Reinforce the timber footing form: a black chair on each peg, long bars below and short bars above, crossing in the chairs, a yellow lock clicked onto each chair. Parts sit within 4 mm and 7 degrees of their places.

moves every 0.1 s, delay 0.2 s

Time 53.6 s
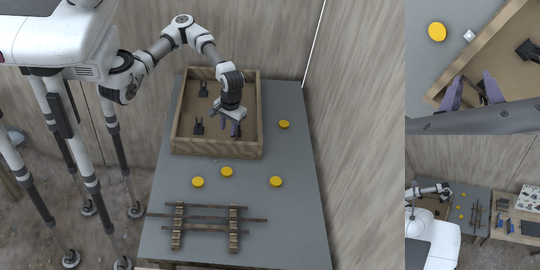C547 R524739478500600500424500565035e483681561

R487500448500517500500
R486500448499517500500
R486500449499517500500e531503458
R487500449500517500500
R488500448500517500500
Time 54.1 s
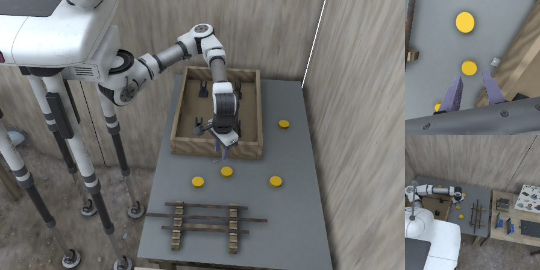C547 R516739450500600499448501586035e501680543

R487501448500518499500
R487502449499518499500
R487504449499517500500
R487508450500517500500
R487514453500516500500
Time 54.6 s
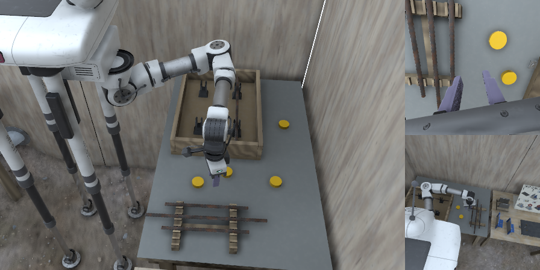C547 R509740423501600499479501598035e514681516

R489519459499515500500
R493521473499512500500
R497520486500508500500
R499512495
R499504499
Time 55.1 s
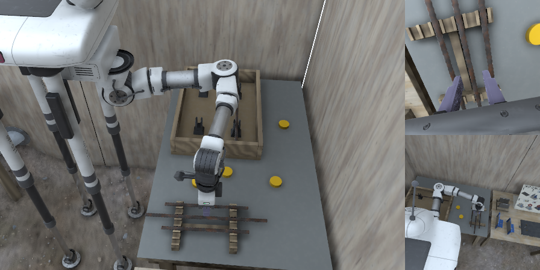C547 R503749403500600499505501600035e519685493

hold
hold
R501508501
R500516501
R500520501
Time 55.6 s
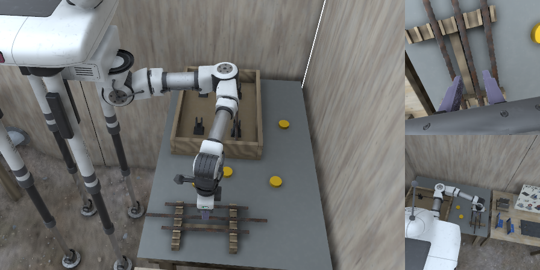C547 R503751402500600499506501600035e519686491

R500520500
R500518500
R500513500
R500507500
hold
